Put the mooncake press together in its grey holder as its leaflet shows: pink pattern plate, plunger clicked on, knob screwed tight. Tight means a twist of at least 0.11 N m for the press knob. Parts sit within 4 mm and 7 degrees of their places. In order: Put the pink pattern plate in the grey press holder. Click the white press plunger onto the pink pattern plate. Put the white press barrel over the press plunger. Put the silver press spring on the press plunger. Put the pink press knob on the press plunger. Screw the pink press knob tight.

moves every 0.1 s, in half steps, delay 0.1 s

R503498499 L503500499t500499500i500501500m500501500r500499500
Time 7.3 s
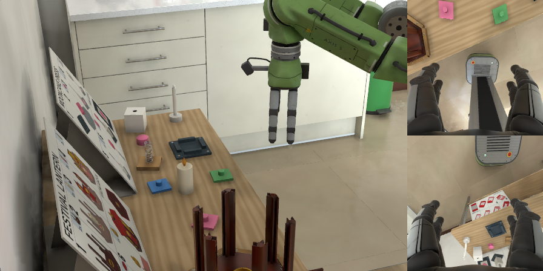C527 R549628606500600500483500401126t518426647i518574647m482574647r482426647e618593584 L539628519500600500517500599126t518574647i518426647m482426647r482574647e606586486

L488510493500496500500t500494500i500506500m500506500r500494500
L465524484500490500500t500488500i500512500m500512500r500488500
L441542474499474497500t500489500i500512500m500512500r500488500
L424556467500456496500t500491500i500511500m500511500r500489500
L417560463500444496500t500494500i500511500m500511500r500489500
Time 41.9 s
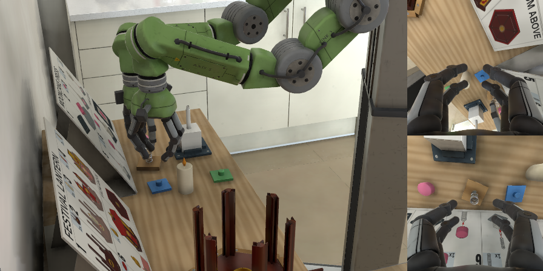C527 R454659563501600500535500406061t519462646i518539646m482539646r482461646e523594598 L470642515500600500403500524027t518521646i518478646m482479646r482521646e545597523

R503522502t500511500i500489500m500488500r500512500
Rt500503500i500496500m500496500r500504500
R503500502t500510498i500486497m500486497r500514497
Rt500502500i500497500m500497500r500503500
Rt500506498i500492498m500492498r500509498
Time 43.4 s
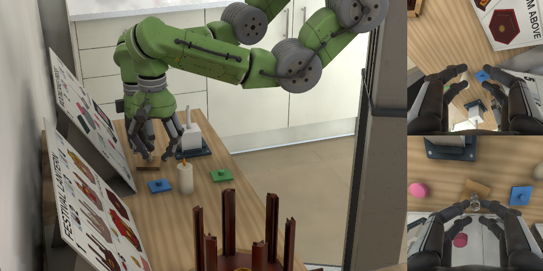C527 R454663563500600500535500406014t519485646i518515646m482512645r482488646e523595598 L470642515500600500403500524027t518521646i518478646m482479646r482521646e545597523

R511428509502504501500t500509497i500488496m500492497r500508497
R527420525502516501500t500509497i500488495r500505498
R548414545500532500500
R564414561499546497500
R572418568499556497500t500508497i500489496m500497499r500503499
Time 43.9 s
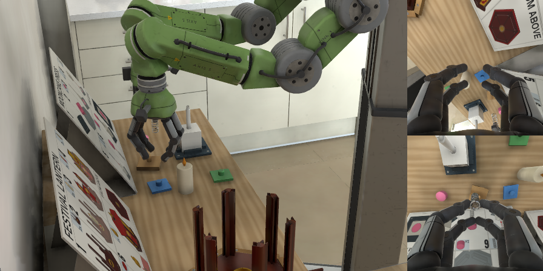C527 R461643570499600499519500402012t519486646i518515646m482506643r482494643e529596602 L470642515500600501403500524027t518521646i518478646m482479646r482521646e545597523

R575430570501556498500t500507498i500490497m500498500r500502500
R573446569502550497500t500506498i500492497m500499500r500501500
R560474556502538497500t500505498m500499500r500501500
R540506538502522497500t500504498i500494498m500501500r500499500
R523518520502510497500t500503499i500496499m500503501r500497501
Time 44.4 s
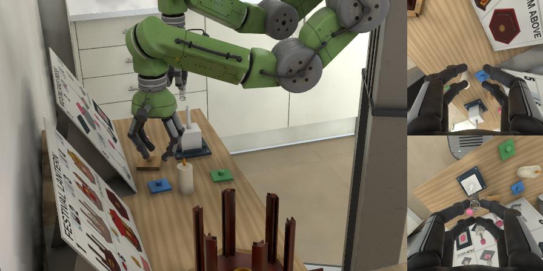C527 R478629586498600499478499403013t519486646i518515646m482507644r482493644e545596611 L471642516500600500403500524027t518521646i518478646m482479646r482521646e545597523

Rt500502499i500497499m500504501r500496501
Rt500503499i500496499m500503501r500497501
R502500501i500495498m500501500r500499500
Rt500506498i500493497m500497499r500503499
Rt500507498i500491497m500495499r500505499
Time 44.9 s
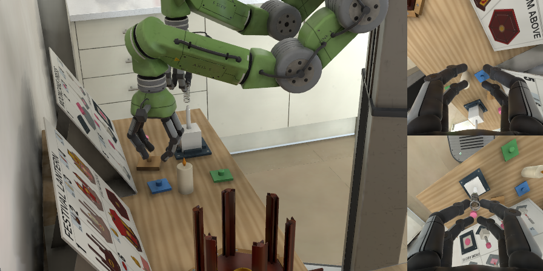C527 R480632587500600500475500403014t519485647i518515646m482510645r482490645e548597613 L470642515500600500403500524027t518521646i518478646m482479646r482521646e545597523

R504506500m500495498r500505498
R505518499500502500500m500497499r500503499e504506500
R504526498t500505498i500493498m500501500r500499500e508508502
R503530499t500504499i500494499m500502501r500498501e508508502
R502538501t500503499i500496499m500503501r500497501
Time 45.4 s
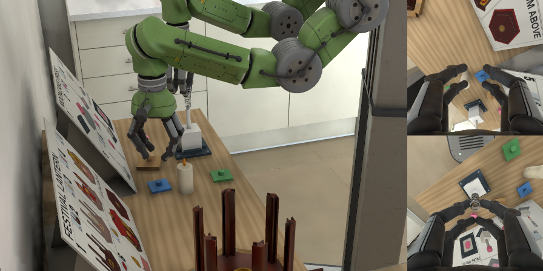C527 R480636587500600500474500403013t519486647i518515646m482507644r482493644e548598613 L470642516500600500403500524027t518521646i518478646m482479646r482521646e545597523

R502546501t500502499m500503501r500497501
R502546501t500502499i500497499m500503501r500497501
R503540502m500503501r500497501
R503534502t500502499i500498499
R503532499i500497499
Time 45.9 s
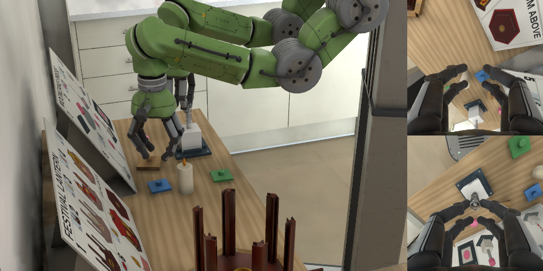C527 R480647587500600500475500403014t519485647i518516647m482511645r482489645e550603614 L470642516500600500403500524027t518521646i518478646m482479646r482521646e545597523

R503522499t500503499i500496498m500499500r500501500
Rt500504499i500494498m500498499r500503499
Rt500505498i500492497m500496498r500504498
hold
Ri500493498m500498500r500502500
R502500501t500502499i500497499m500500501r500500501
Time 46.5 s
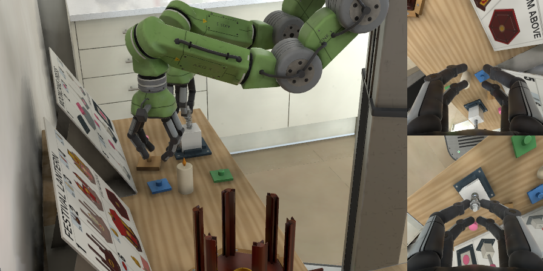C527 R480651587500600500475500403013t519486646i518515646m482509644r482491644e551605614 L470642516500600500403500524027t518521646i518478646m482479646r482521646e545597523

Rt500499500i500501500m500502501r500498501
Rt500499500m500503500r500497500
Rt500498500i500502500m500504500r500497500
Rt500498500i500502500m500504500r500496500
Rt500497500i500504500m500504500r500496500
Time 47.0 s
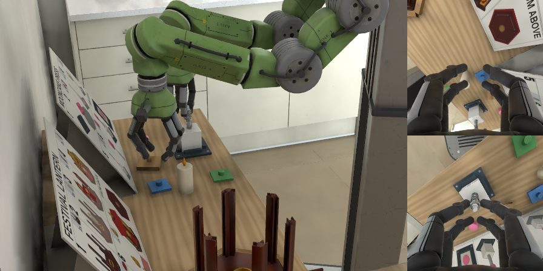C527 R480651587500600500475500403017t519484647i518517647m482511645r482489645e551605614 L470642516500600500403500524027t518521646i518478646m482479646r482521646e545597523

R502480501t500492500i500509500m500511501r500489501
R502454501t500492500i500507500m500511501r500488501
R496438502500494500500m500509501r500490501
R487438502500486500500m500505501
R473462507500468500500
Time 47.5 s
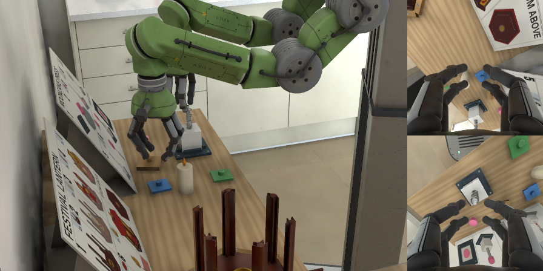C527 R480643587499600500476500403033t519475647i518525647m482523646r482477646e550603614 L470642516500600500403500524027t518521646i518478646m482479646r482521646e545597523

R454492510501448498500r500499501
R447518515501436498500m500501500
R449530516502432501500
R455536518501430503500
R459538518499428502500
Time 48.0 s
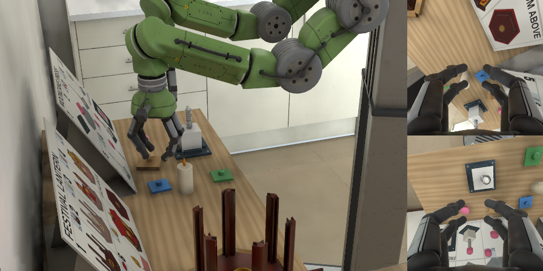C527 R469642590501600500522500402035t519474647i518525647m482525646r482475647e540598612 L470642516500600500403500524027t518521646i518478646m482479646r482521646e545597523

R461542519499428502500
R461546519499430502500
R458552520501432503500
R456558520500434504500
R465560516498446503500
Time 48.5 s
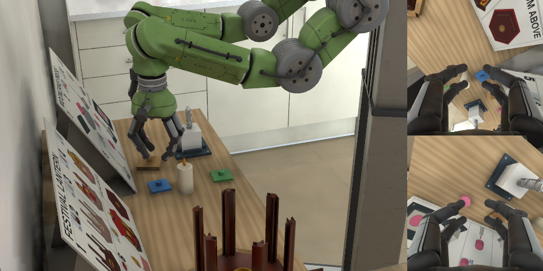C527 R457654595501600500576499435035t519474647i518525647m482525646r482475647e532597612 L471642516500600500403500524027t518521646i518478646m482479646r482521646e545597523

R477556512499468502500
R490538506501486503500
R499516502
hold
R503498502499500502500
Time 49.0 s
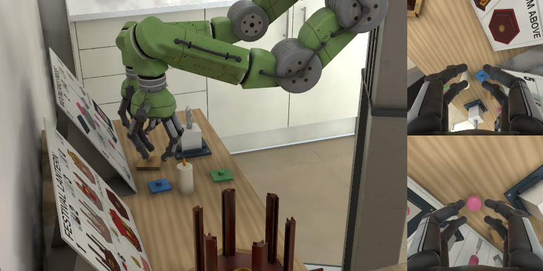C527 R451666597501600500591500459035t519474647i518525647m482525646r482475647e527597612 L470642516500600500403500524027t518521646i518478646m482479646r482521646e545597523

hold
hold
R499514502
R497534501
R499546502
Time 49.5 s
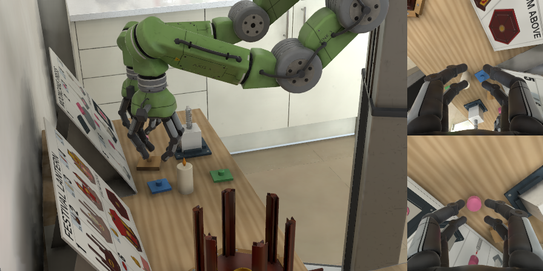C527 R451667597500600500591500459035t519474647i518525647m482525646r482475647e527597613 L470642516500600500403500524027t518521646i518478646m482479646r482521646e545597523

R499544502
R502528501
R502510501
hold
hold
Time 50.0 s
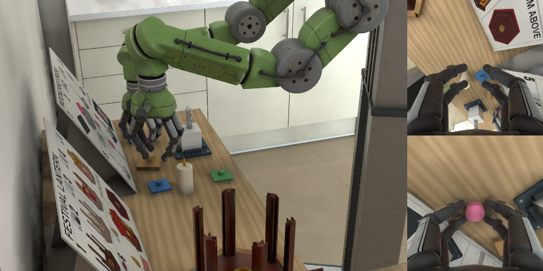C527 R451676597500600500591500459035t519474647i518525647m482525646r482475647e525598612 L470642516500600500403500524027t518521646i518478646m482479646r482521646e545597523

Rr500501500
Rt500506500i500494500m500494500r500507500
Rt500512500i500489500m500489500r500511500
Rt500503499i500495499m500495499r500505498
Rt500501500i500499500m500499500r500502500
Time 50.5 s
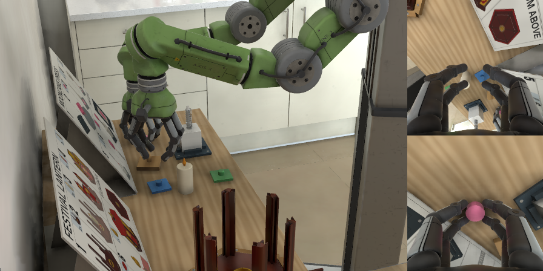C527 R451676598500600500591500459020t519482647i518519647m482519647r482482647e525598612 L470642516500600500403500524027t518521646i518478646m482479646r482521646e545597523

Rt500503500i500496500m500497500r500503500
R503496499t500505499i500495499m500495499r500505499
R503484499t500509497i500487496m500488496r500512496
R504464500500498500500t500501500i500498500m500499500r500502500
R517436498500482500500t500505499i500492498m500493498r500508498
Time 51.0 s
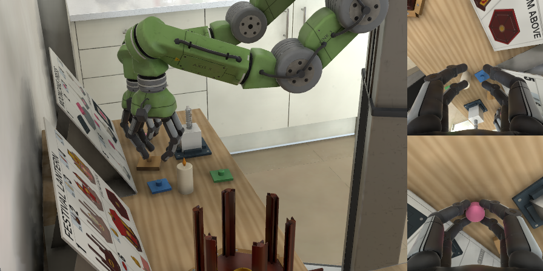C527 R451674597500600500591500459013t519485645i518514646m482515645r482486646e526598612 L470642516500600500403500524027t518521646i518478646m482479646r482521646e545597523

R532414493500462500500t500509497i500487495m500488496r500513495
R544408489500446500500t500511495i500483492m500484493r500517492
R550416486501436498500i500484493m500486494
R550426486501430498500t499509496i500486494r500514494
R550432486501428498500m500487495
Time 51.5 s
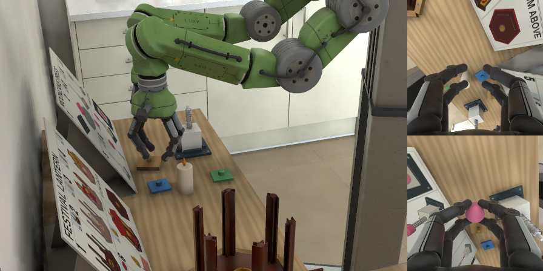C527 R460653595499600500600501499009t519487645i518513646m482513645r482488645e535597613 L471642516500600500403500524027t518521646i518478646m482479646r482521646e545597523

R554438483501428498500i500485494r500514494
R562446481501430498500
R575460475502432497500
R582474472502438497500e559480507 Le500502500
R568500475501456498500
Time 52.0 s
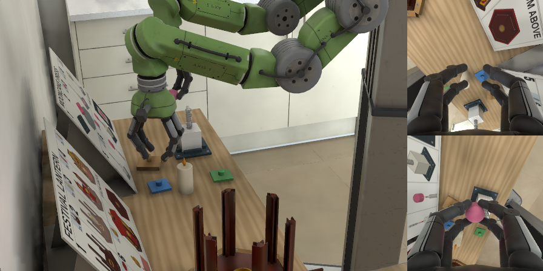C527 R476639589499600500581501558010t519487645i518513646m482513645r482488645e547594614 L470642516500600500403500524027t518521646i518478646m482479646r482521646e545597523

R547518483501474498500
R523520493
hold
R502500501498500499500
hold
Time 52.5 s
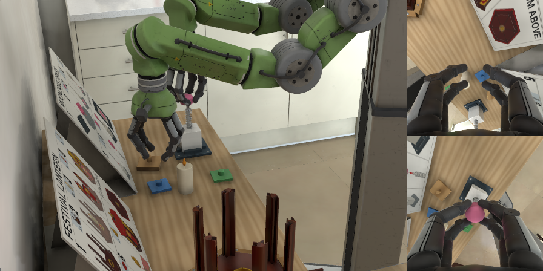C527 R484641586500600500570500571010t519487645i518513646m482513645r482488645e554593615 L470642516500600500403500524027t518521646i518478646m482479646r482521646e545597523

hold
hold
R503500499
R503504499
R506508497
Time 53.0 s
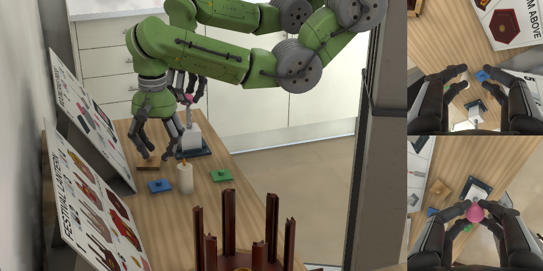C527 R484641586500600500570500571010t519487645i518513646m482513645r482488645e555593615 L471642516500600500403500524027t518521646i518478646m482479646r482521646e545597523

R506512497
R505512499e503516499
R504510500e500516500
R503512502e502510501
R502510501e502504501
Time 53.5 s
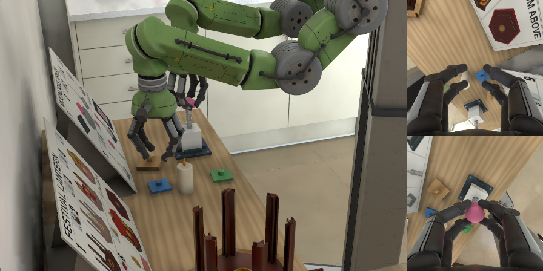C527 R485644586500600500570500571010t519487645i518513646m482513645r482488645e555596615 L470642516500600500403500524027t518521646i518478646m482479646r482521646e545598523

hold
hold
R502504501500516500500
R502504501500536500500i501485493m501487495r501514494
R502504501500566500500
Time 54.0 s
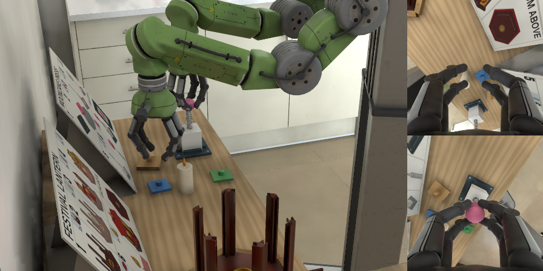C527 R485645586500600500576501565009t519487645i518513646m482513645r482488645e555597615 L471642516500600500403500524027t518521646i518478646m482479646r482521646e545598523

R503504502500594500500
R503504502498606499500
R502504501498608499500
R503504499500610500500
R502504501500610500500
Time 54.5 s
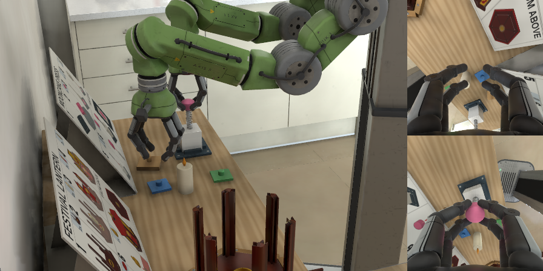C527 R485645586499600500599501485009t519487645i518512645m482513645r482488645e555600615 L470642516500600500403500524027t518521646i518478646m482479646r482521646e545598523

R503504502498610499500
R503504502498610499500
R502504501498610499500
R502504501498610499500i501486494m501487495r501514494
R504504500498610499500i501486494m501487495r501514494
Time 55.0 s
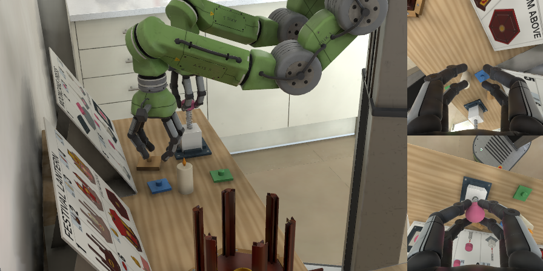C527 R485645586499600500541500409009t519487645i518512645m482513645r482488645e554604614 L470642516500600500403500524027t518521646i518478646m482479646r482521646e545598523

R503504502500610500500i501486494m501487495r501514494
R503504502500608500500i501486494m501487495r501514494
R503504499498608499500i501486494m501487495r501514494
R502504501498610499500i501486494m501487495r501514494
R503504502498610499500i501486494m501487495r501514494
